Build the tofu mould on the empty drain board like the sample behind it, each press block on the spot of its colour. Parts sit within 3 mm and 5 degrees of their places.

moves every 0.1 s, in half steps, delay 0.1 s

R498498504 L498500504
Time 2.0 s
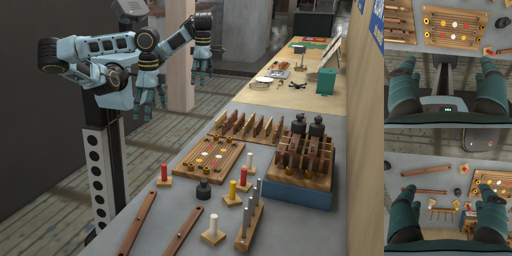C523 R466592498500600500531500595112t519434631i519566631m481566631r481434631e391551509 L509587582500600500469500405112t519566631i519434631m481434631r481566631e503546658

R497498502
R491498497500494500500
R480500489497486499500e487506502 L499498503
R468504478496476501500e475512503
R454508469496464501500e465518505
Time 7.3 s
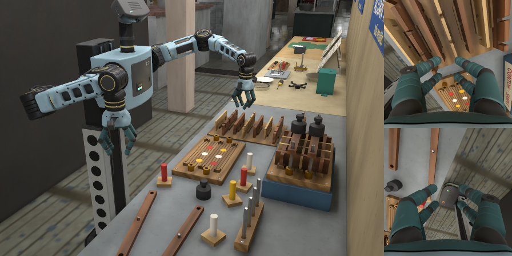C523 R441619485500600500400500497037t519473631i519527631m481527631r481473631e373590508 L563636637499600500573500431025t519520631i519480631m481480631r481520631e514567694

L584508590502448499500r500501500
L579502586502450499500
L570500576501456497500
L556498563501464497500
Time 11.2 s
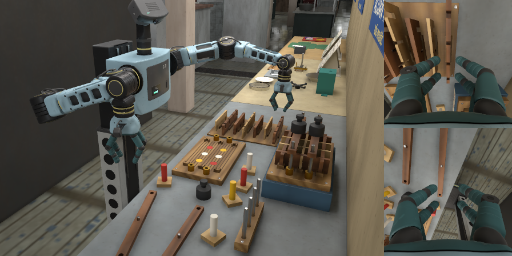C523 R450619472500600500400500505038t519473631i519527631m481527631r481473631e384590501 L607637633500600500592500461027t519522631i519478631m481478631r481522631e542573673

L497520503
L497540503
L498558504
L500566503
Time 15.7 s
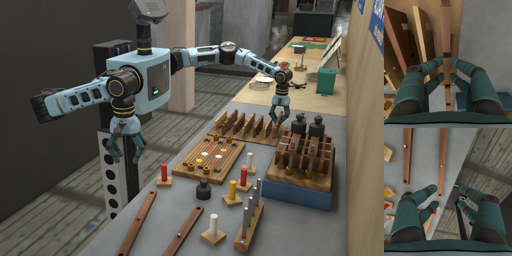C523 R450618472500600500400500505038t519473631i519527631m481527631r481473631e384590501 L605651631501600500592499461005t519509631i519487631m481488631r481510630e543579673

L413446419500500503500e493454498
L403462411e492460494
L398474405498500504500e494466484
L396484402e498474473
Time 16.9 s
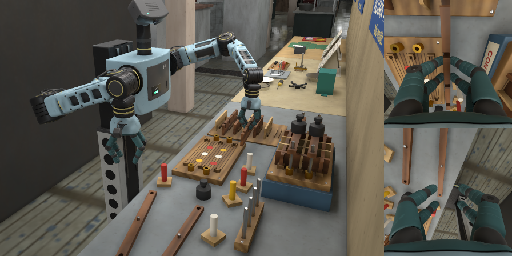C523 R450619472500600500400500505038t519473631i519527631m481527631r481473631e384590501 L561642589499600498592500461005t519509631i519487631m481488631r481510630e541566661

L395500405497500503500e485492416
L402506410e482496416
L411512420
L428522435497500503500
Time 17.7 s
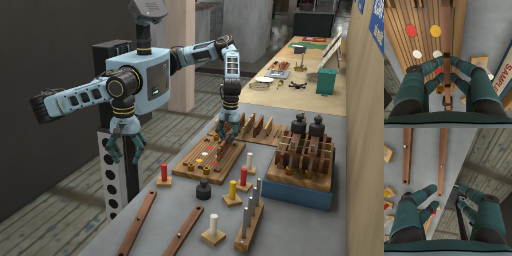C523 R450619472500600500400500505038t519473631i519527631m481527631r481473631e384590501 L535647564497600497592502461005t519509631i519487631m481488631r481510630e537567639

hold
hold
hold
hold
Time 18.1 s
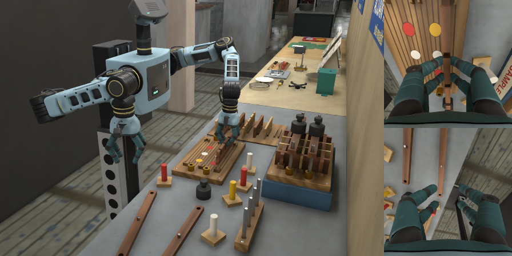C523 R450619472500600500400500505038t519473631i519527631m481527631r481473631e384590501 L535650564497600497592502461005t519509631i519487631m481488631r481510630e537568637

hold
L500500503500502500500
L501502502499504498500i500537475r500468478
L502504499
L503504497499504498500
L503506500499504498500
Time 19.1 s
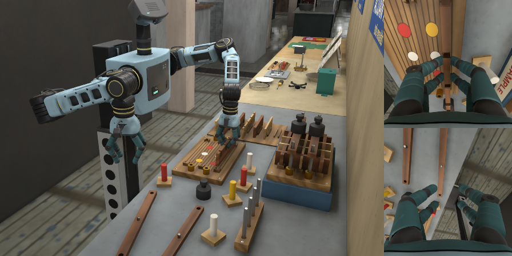C523 R450619472500600500400500505038t519473631i519527631m481527631r481473631e384590501 L536652563497600496591501458005t519509631i519487631m481488631r481510630e537569637

L501510507
L502510509
L501510507
L499510506
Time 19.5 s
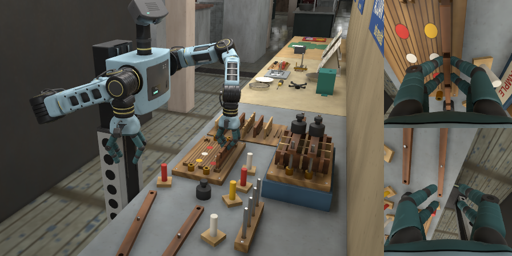C523 R450619472500600500400500505038t519473631i519527631m481527631r481473631e384590501 L536654564498600496591501458005t519509631i519487631m481488631r481510630e537570637

L498510501503500497500
L497510500505500496500
L497510500506500498500
L497508500506500498500
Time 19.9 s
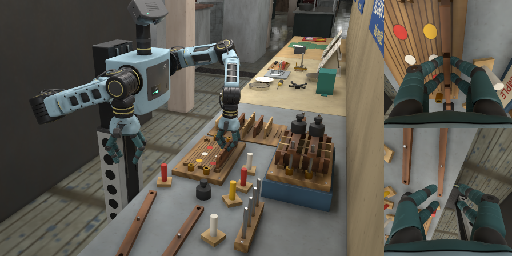C523 R450619472500600500400500505038t519473631i519527631m481527631r481473631e384590501 L536656563498600498591501458005t519509631i519487631m481488631r481510630e537571636

Lr500468479
L498502501
hold
hold
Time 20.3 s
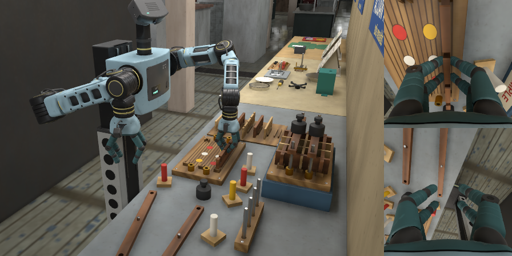C523 R450619472500600500400500505038t519473631i519527631m481527631r481473631e384590501 L536657563499600500591501459005t519509631i519487631m481488631r481510630e536572634

Lt500481490i500530483m500528484r500475486
Lt500493497i500511496m500510496r500491496
Lt500501500i500499500m500499500r500501500
Lt500503500i500497500m500497500r500503500
L498502501t500505500i500495500m500495500r500505500
Lt500512500i500491500m500490500r500510500
Lt500510500m500492500
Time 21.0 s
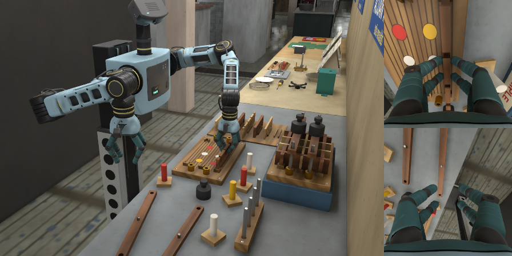C523 R450619472500600500400500505038t519473631i519527631m481527631r481473631e384590501 L536657563499600500591501458014t519513631i519483631m481484631r481514631e536572634

Lt500506500i500497500m500496500r500505500
Lt500501500
Lm500501500
L500496503
L500486503
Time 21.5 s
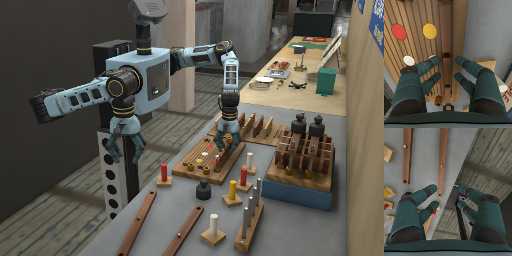C523 R450619472500600500400500505038t519473631i519527631m481527631r481473631e384590501 L536657563499600500591501458027t519521631i519478632m481478631r481521631e536572634

L499472506
L503454513
L510438528
L523434559
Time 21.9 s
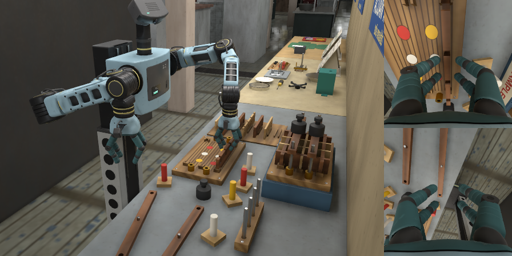C523 R450619472500600500400500505038t519473631i519527631m481527631r481473631e384590501 L536654563499600500591501458027t519521631i519478632m481479631r481521631e536570635

L537440589
L546454612
L553466627500498500500
L554478634e505480623
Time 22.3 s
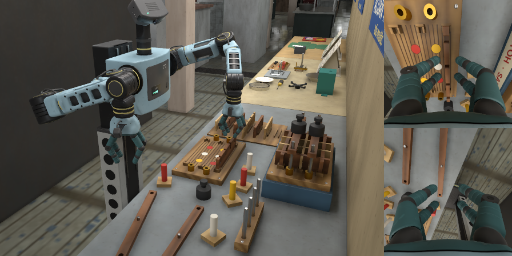C523 R450619472500600500400500505038t519473631i519527631m481527631r481473631e384590501 L542643577500600500591500459027t519521631i519478632m481479631r481521631e539564647

L556488638
L555494639
L555498639
L555500639503498500500
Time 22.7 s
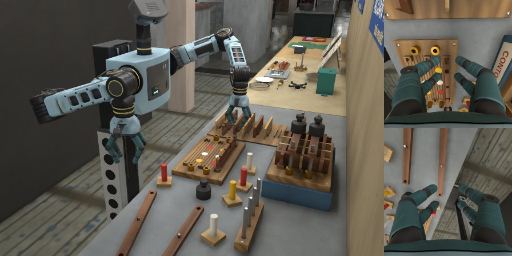C523 R450619472500600500400500505038t519473631i519527631m481527631r481473631e384590501 L551641598500600499591500459027t519521631i519478632m481479631r481521631e539562668

L555500639
L556500640502498499500e469538616
L556502640e464544610
L558504639e460554603
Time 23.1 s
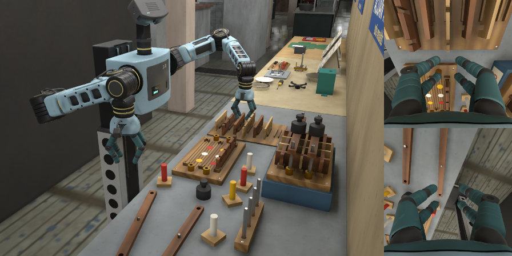C523 R450619472500600500400500505038t519473631i519527631m481527631r481473631e384590501 L560641619500600499592500460027t519521631i519478632m481479631r481521631e535565687

L556508638e457550590
L550520627503498500500
L544532609
L531546581
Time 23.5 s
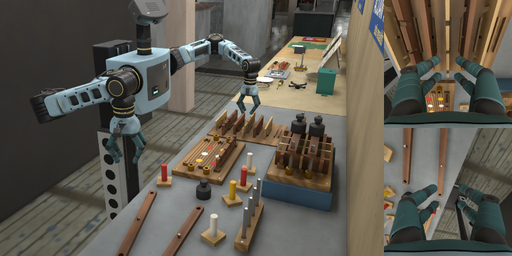C523 R450618472500600500400500505038t519473631i519527631m481527631r481473631e384590501 L569643640500600499592500460027t519521631i519478632m481479631r481521631e529573702

L519554552e488534523
L510550528
L503538513
L499522506
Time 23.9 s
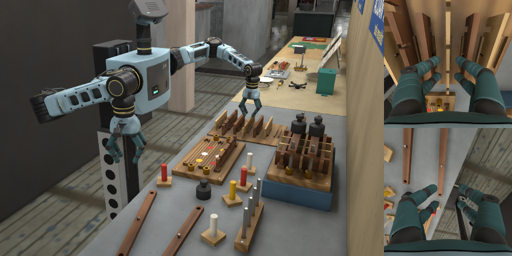C523 R450618472500600500400500505038t519473631i519527631m481527631r481473631e384590501 L572650647499600500592500461027t519521631i519478632m481479631r481521631e526578707

hold
hold
hold
hold
L501508504
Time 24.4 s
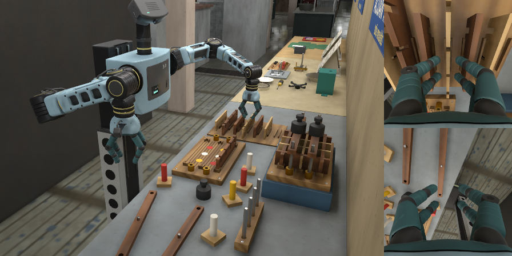C523 R450618472500600500400500505038t519473631i519527631m481527631r481473631e384590501 L572652648500600500592500461027t519521631i519478632m481479631r481521631e527579707

L502518509499500498500
L502534509
L501542507
L501540504
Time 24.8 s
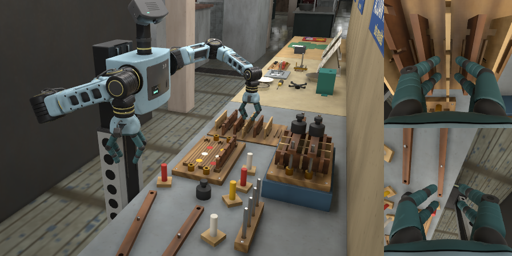C523 R450618472500600500400500505038t519473631i519527631m481527631r481473631e384590501 L573656649500600500592500461027t519521631i519478632m481479631r481521631e527580707

L500532503
hold
hold
hold
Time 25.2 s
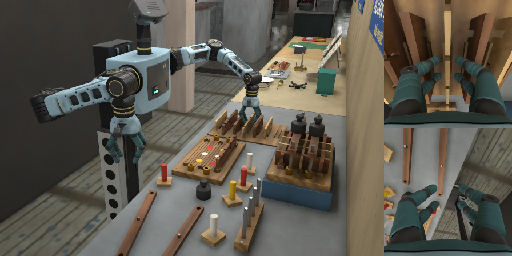C523 R450618472500600500400500505038t519473631i519527631m481527631r481473631e384590501 L573661649500600500592500461027t519521631i519478632m481479631r481521631e527581706

hold
Lt500495500i500506499m500505500r500495500
hold
Lt500495500i500506500m500505500
Lt500495500i500505500m500505500r500495500
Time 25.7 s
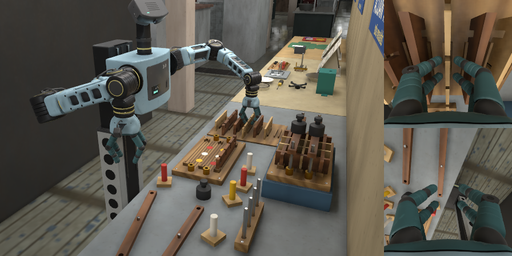C523 R450618472500600500400500505038t519473631i519527631m481527631r481473631e384590501 L573661649500600500592500461018t519517631i519483631m481483631r481517631e527581706

Lt500495500i500505500m500505500r500495500
Lt500495500i500505500m500505500
Lt500495500i500505500m500505500r500495500
Lt500495500i500505500m500505500r500495500
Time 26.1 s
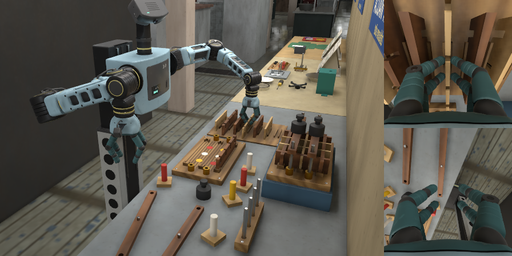C523 R450618472500600500400500505038t519473631i519527631m481527631r481473631e384590501 L573661649500600500592500461007t519511631i519488631m481488631r481512631e527581706

Lt500499500i500501500m500503500r500495500
Lt500495497i500508496m500508496r500493497
Lt500485492i500522488m500522488r500480489
Lt500478487i500533478m500533478r500469479
L498498501t500477486i500535476m500534476r500467476
L498486501
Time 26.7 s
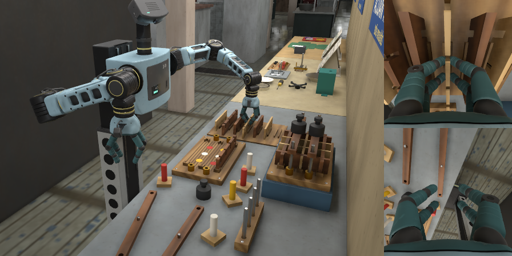C523 R450618472500600500400500505038t519473631i519527631m481527631r481473631e384590501 L573661649500600500592500461002t519509630i519490631m481491631r481509631e527581706

L497470500r500468477
L492448491t500478487
L482428478
L466420453
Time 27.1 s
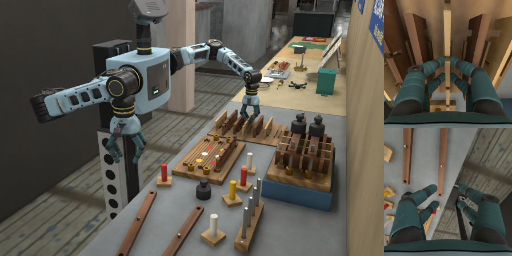C523 R450618472500600500400500505038t519473631i519527631m481527631r481473631e384590501 L573657649500600500592499461001t519508630i519490630m481491631r481508630e527581707

L449424425498500501500e513470479
L434438404e525464461
L425454391
L419468383500500503500
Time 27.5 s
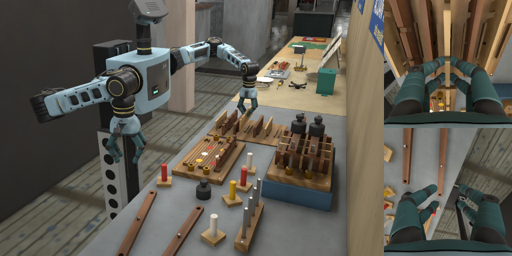C523 R450618472500600500400500505038t519473631i519527631m481527631r481473631e384590501 L566646639501600499592499461001t519508630i519490630m481491631r481508630e528577704

L416480380498500504500
L415488378
L414492377e539470403
L414496377497500503500
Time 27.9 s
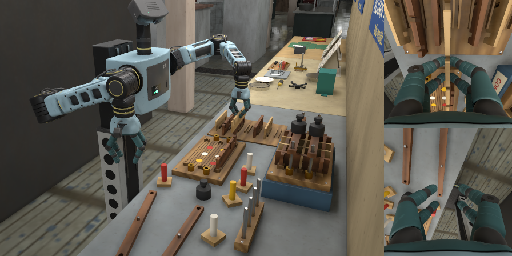C523 R450619472500600500400500505038t519473631i519527631m481527631r481473631e384590501 L554641620500600500592500461001t519508630i519490630m481491631r481508630e535572693

L414498377
L414500377
L414500377495500504500
L414502377
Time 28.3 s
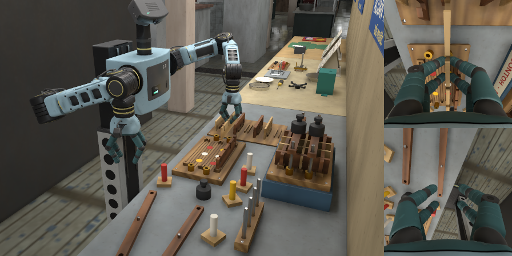C523 R450619472500600500400500505038t519473631i519527631m481527631r481473631e384590501 L541641600499600499592500461001t519508630i519490630m481491631r481508630e540568675

L415504378
L419512386e493500376
L428520396496500501500
L444534422
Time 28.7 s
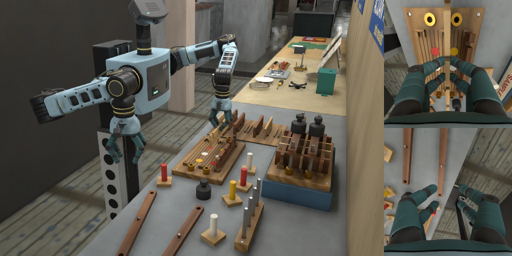C523 R450619472500600500400500505038t519473631i519527631m481527631r481473631e384590501 L528641581498600498592501461001t519508630i519490630m481491631r481508630e541567655

L461546447
L477546472
L488538489
L496522498
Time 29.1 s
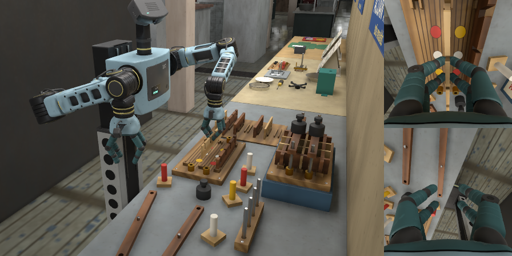C523 R450619472500600500400500505038t519473631i519527631m481527631r481473631e384590501 L521648570498600497592501461001t519508630i519490630m481491631r481508630e539570643

hold
hold
hold
Lt500479488m500534476
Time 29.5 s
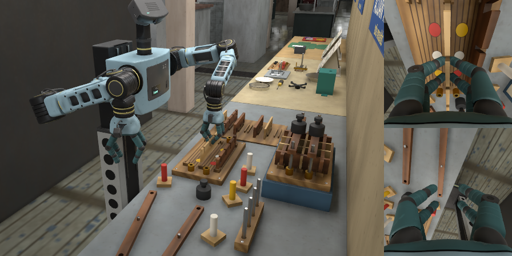C523 R450619472500600500400500505038t519473631i519527631m481527631r481473631e384590501 L520651570498600497592501461001t519508630i519490630m481491631r481508630e540571642

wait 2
L500500503
L501502504498500501500
L502504506
L501504507
L501506507
L499508506
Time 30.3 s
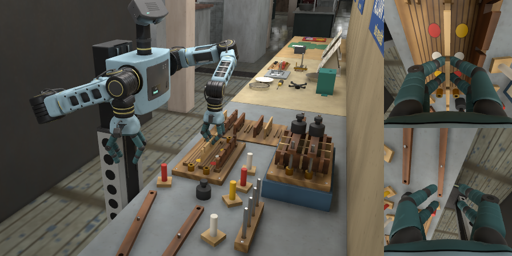C523 R450619472500600500400500505038t519473631i519527631m481527631r481473631e384590501 L521651570497600496592501461001t519508630i519491630m481491631r481508630e540572643

L500510503
L500512503
L501512504
L501510507
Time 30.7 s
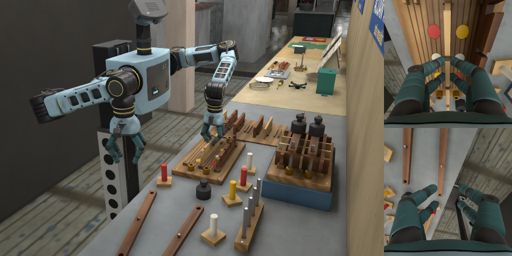C523 R450619472500600500400500505038t519473631i519527631m481527631r481473631e384590501 L521653571497600496592501461001t519508630i519491630m481491631r481508630e540573643

L502510509
L501510507
L499510506
L498512501503500500500
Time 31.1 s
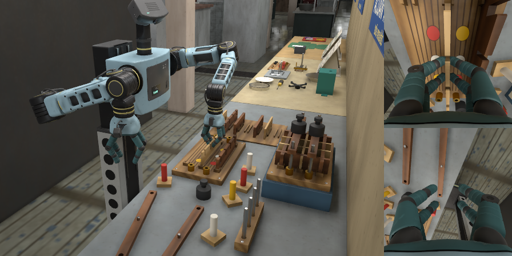C523 R450619472500600500400500505038t519473631i519527631m481527631r481473631e384590501 L521655571497600496592501461001t519508630i519491630m481491631r481508630e540574643

L497512500504500499500
L496510498506500498500
L496508498506500498500
L497504500
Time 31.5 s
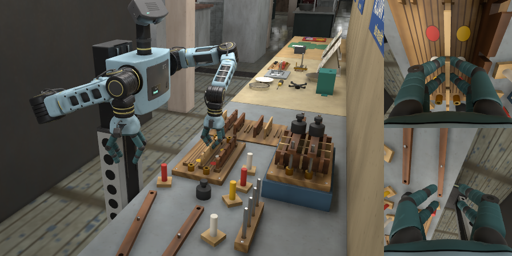C523 R450619472500600500400500505038t519473631i519527631m481527631r481473631e384590501 L521657571497600498592502461001t519508630i519491630m481491631r481508630e540574642

hold
hold
hold
E508500
E530499
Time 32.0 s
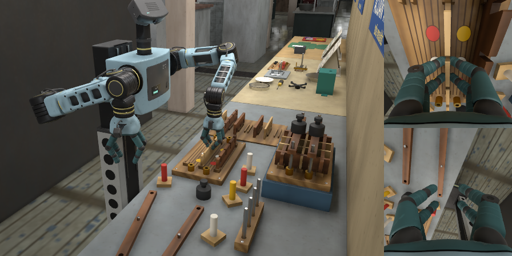C523 R450619472500600500400500505038t519473631i519527631m481527631r481473631e384590501 L521657571498600500592502461001t519508630i519491630m481491631r481508630e539575640

E554498
E566498
E555499
hold
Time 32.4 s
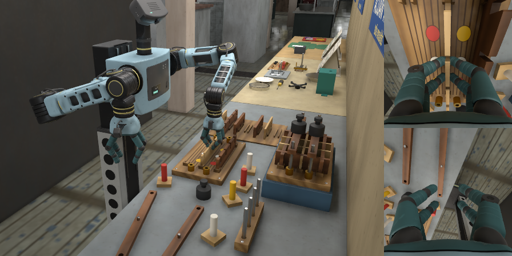C523 R450619472500600500400500505038t519473631i519527631m481527631r481473631e384590501 L521657571498600500592502461001t519508630i519491630m481491631r481508630e539575640

hold
hold
hold
Lt500480489i500534476m500534475r500467476
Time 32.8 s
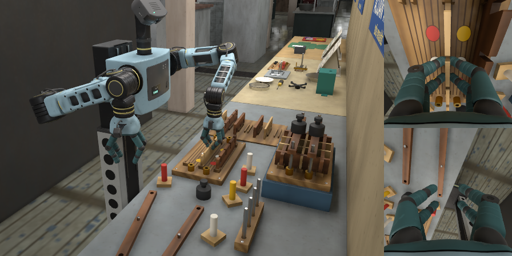C523 R450619472500600500400500505038t519473631i519527631m481527631r481473631e384590501 L521657571498600500592502461001t519508630i519491630m481491631r481508630e539575640

hold
Lt500481490i500533478m500533477r500469478
Lt500490496i500517491m500518491r500483491
Lt500501500i500499500m500499500r500501500
Lt500502500i500498500m500498500r500502500
Lt500504500i500496500m500496500r500504500
Lt500511500i500489500m500489500r500511500
Lt500512500i500489500m500488500r500512500
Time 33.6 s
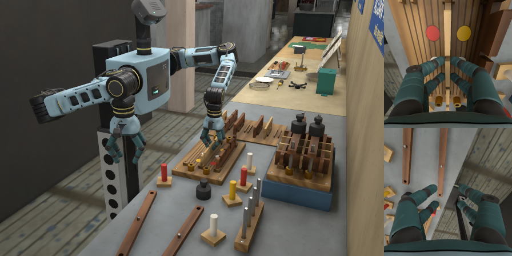C523 R450619472500600500400500505038t519473631i519527631m481527631r481473631e384590501 L521657571498600500592502461007t519511630i519488631m481488631r481511631e539575640

Lt500508500i500492500m500492500r500508500
Li500497500
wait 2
L499492503
L499480503
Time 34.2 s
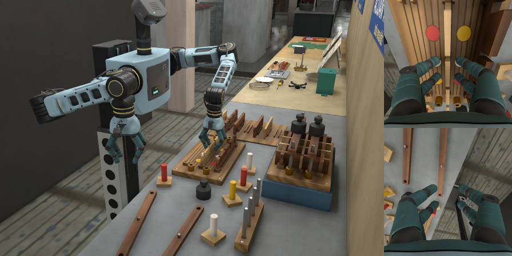C523 R450619472500600500400500505038t519473631i519527631m481527631r481473631e384590501 L521657571498600500592502461028t519522631i519478631m481478631r481522631e539575640

L502460510
L507442521
L513434547
L524434577
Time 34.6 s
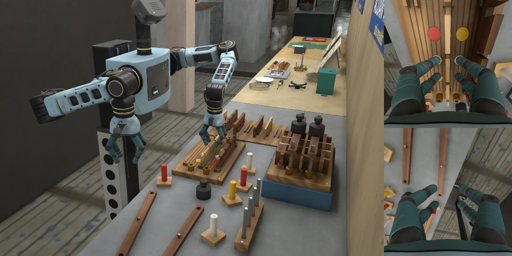C523 R450619472500600500400500505038t519473631i519527631m481527631r481473631e384590501 L521652572498600500592502461028t519522631i519478631m481478631r481522631e540572642

L534446605
L539460624
L542474636502500499500e495484637
L542486641e486492641
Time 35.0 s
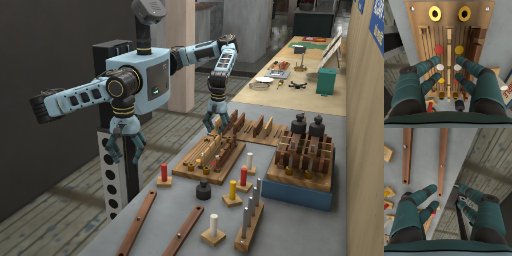C523 R450619472500600500400500505038t519473631i519527631m481527631r481473631e384590501 L525644583498600499592501461028t519522631i519478631m481478631r481522631e541567658

L542492641502500499500
L542496641
L543498643502500499500
L544500644
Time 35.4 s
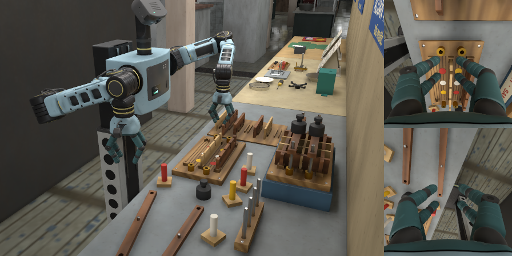C523 R450619472500600500400500505038t519473631i519527631m481527631r481473631e384590501 L533641607499600499592501461028t519522631i519478631m481478631r481522631e538567682

L543502643
L543502643502500499500
L543504643
L543506643
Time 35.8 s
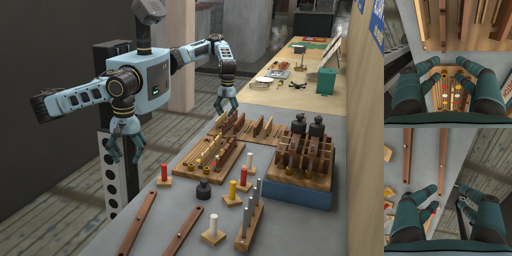C523 R450619472500600500400500505038t519473631i519527631m481527631r481473631e384590501 L540641629499600499592500461028t519522631i519478631m481478631r481522631e528574704

L539514633504500498500
L535526620
L528540592
L518552564
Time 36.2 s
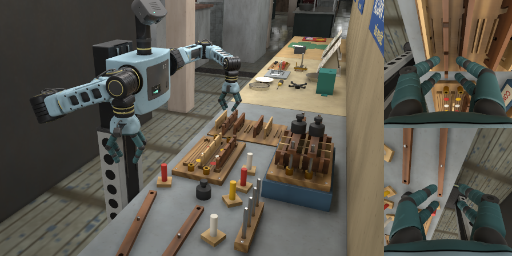C523 R450618472500600500400500505038t519473631i519527631m481527631r481473631e384590501 L547643649500600499592500461028t519522631i519478631m481478631r481522631e513584719

L509554537
L503544518
L499530509
hold
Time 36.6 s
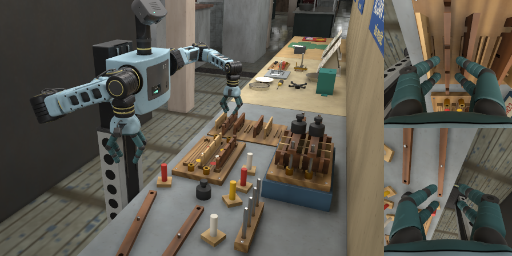C523 R450618472500600500400500505038t519473631i519527631m481527631r481473631e385590501 L549650657500600500592500461028t519522631i519478631m481478631r481522631e509587722

L499506503
hold
hold
L499508503
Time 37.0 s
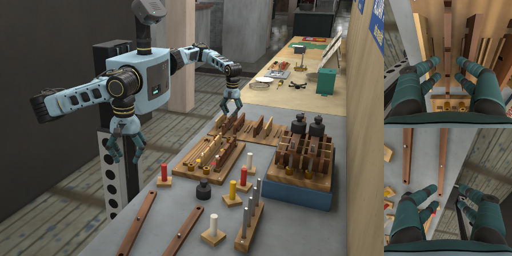C523 R450618472500600500400500505038t519473631i519527631m481527631r481473631e385590501 L549653658500600500592500461028t519522631i519478631m481478631r481522631e509587722

L500518504499500498500
L500532504
L500542504
L499540503
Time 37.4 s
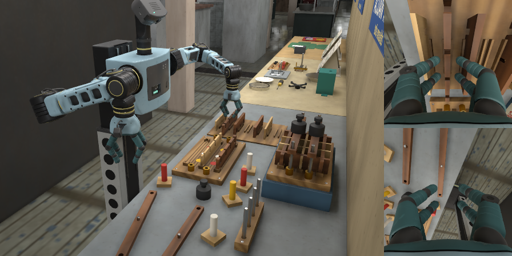C523 R450618472500600500400500505038t519473631i519527631m481527631r481473631e385590501 L550656658500600500592500461028t519522631i519478631m481478631r481522631e509588722

L499530503
L498518501
hold
hold
